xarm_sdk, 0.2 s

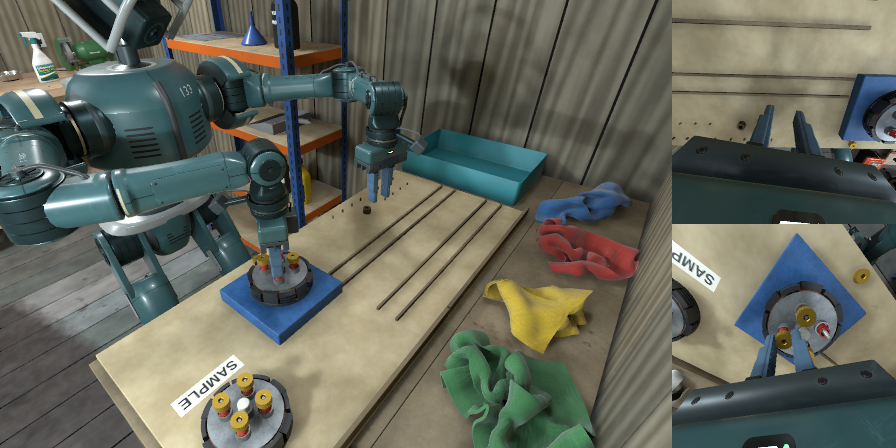R 489 -35 122, -1 0 -100, -80 60 1, 22. L 522 247 164, 1 -1 -100, -20 -98 1, 28. Base. Camera 917 -359 567, -54 63 -56, 76 65 -1
right.set_servo_cartesian([489.4, -34.7, 122.3, 179.7, -0.2, -126.9])
right.set_gripper_position(166)
left.set_servo_cartesian([522.5, 246.9, 163.6, 179.7, -0.4, -11.5])
left.set_gripper_position(216)
base.move(0.0, 0.0, 0.0)

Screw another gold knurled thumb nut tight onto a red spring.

right.set_servo_cartesian([490.0, -33.8, 122.5, 179.8, -0.4, -158.5])
right.set_gripper_position(0)
left.set_servo_cartesian([522.6, 247.1, 163.5, 179.7, -0.4, -11.5])
base.move(0.1, 0.1, 0.0)
